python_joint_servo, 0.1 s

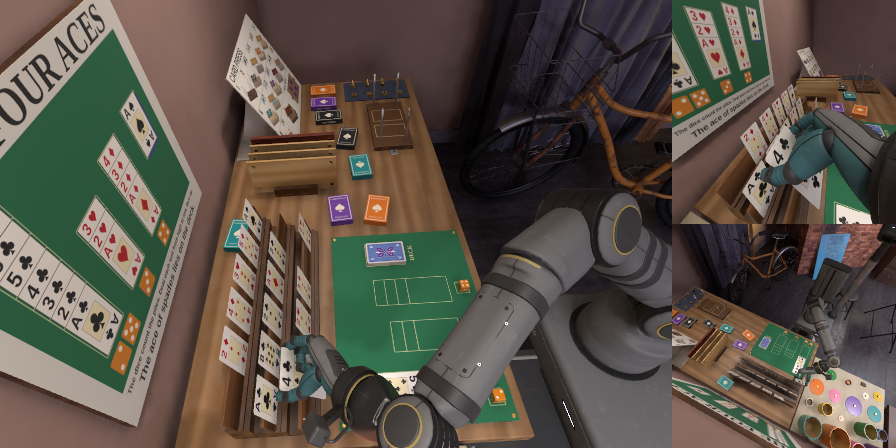R joints 14 47 57 80 80 -81 -14, 649 74 1012, 77 1 -64, 1 -100 0, 29, tips 13 9 105, 13 66 105, 5 37 58. Torso joints 494. Base. Camera 560 235 1524, 1 -64 -77, -100 4 -4
arm.servo_j([0.253, 0.813, 0.997, 1.399, 1.401, -1.411, -0.242])
arm.gripper.move(0.029)
arm.move_thumb(0.013, 0.009, 0.105)
arm.move_index(0.013, 0.066, 0.105)
arm.move_middle(0.005, 0.037, 0.058)
torso.move(0.494)
base.move(0.000, 0.000, 0.000)

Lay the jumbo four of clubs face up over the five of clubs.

arm.servo_j([0.349, 0.760, 1.046, 1.620, 1.545, -1.450, -0.236])
arm.gripper.move(0.014)
arm.move_thumb(0.013, 0.014, 0.105)
arm.move_index(0.013, 0.063, 0.105)
arm.move_middle(0.005, 0.037, 0.057)
